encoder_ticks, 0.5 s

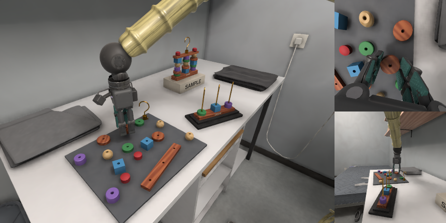R joints 112 8 44 81 -55 -55 -3, 831 39 837, -1 0 -100, 82 -57 -1, 42. Torso joints 611. Camera 457 412 1204, 41 -75 -52, -87 -49 1
3319,2135,2544,2967,1421,1419,2019,42,611

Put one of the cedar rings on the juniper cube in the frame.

3431,2246,2519,3146,1401,1433,2042,31,611
